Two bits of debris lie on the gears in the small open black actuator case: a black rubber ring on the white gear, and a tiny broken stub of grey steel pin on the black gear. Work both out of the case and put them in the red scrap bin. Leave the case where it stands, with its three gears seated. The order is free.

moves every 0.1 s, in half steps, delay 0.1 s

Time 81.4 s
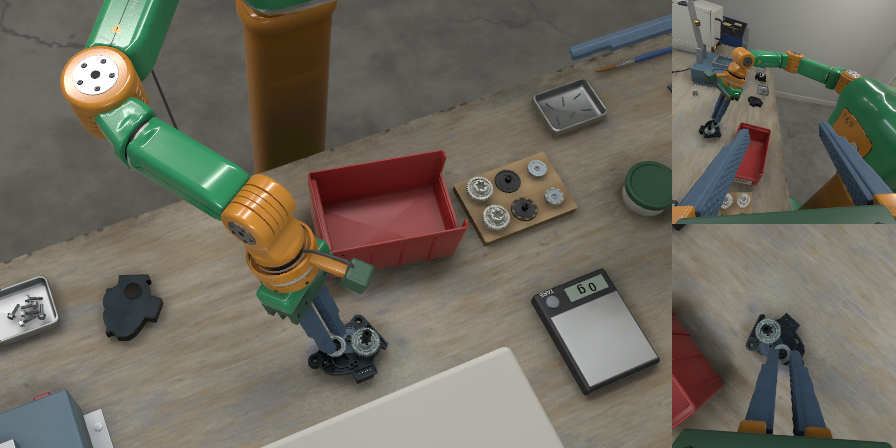C562 R509740342531594483452500412012e450684385 L560667401408536485471464589080e597658456

R499516502
R499512502
R499508502
hold
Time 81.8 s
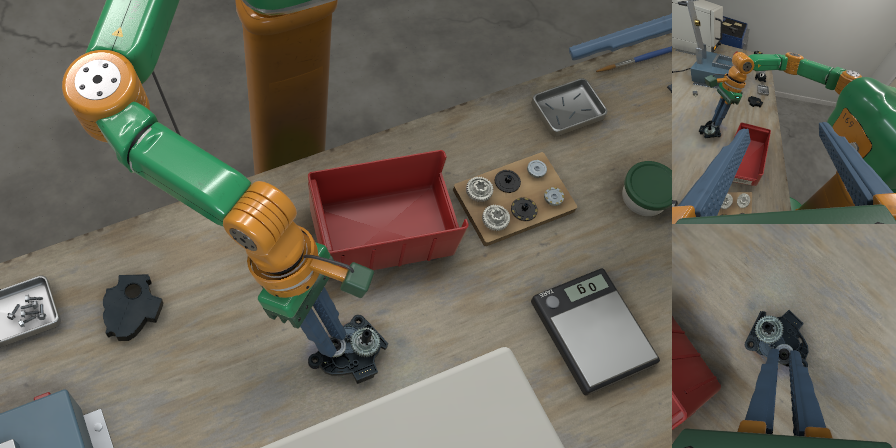C562 R509743342531594484453500412012e450685385 L560667401408536485471464589080e597658456

hold
hold
R499500502500500500488
hold
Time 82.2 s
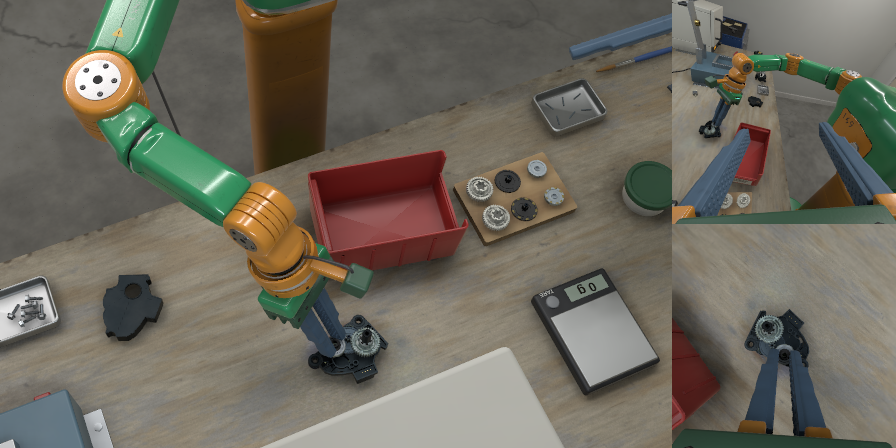C562 R509743342531594484453500412012e450685385 L560667401408536485471464589080e597658456

hold
hold
hold
R499502502499500498500
R499504502499500496500
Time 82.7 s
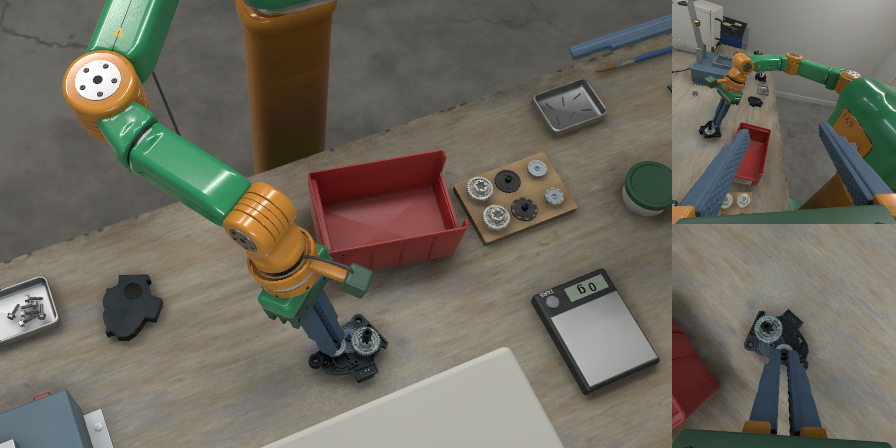C562 R509743342531593483453500412008e450685385 L560667401408536485471464589080e597658456

R499506502496500495500
R499506502496500495500
R500508500498500494500
R500510500498500494500
